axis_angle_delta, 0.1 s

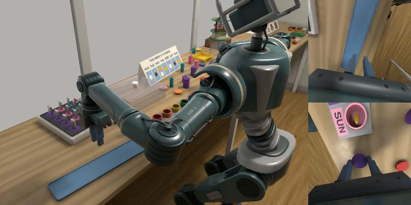R 314 -339 50, 1 -1 -100, 100 -1 1, 44. L 299 521 153, 1 0 -100, -100 2 -1, 21. Base. Camera -292 900 685, 58 -65 -50, -74 -67 0

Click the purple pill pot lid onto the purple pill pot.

right position: 0.4 2.6 4.2; rotation: -0.17 0.96 0.23 0.1; gripper: 3.4
left position: 0.0 0.0 0.0
base: 0.0 0.0 0.0
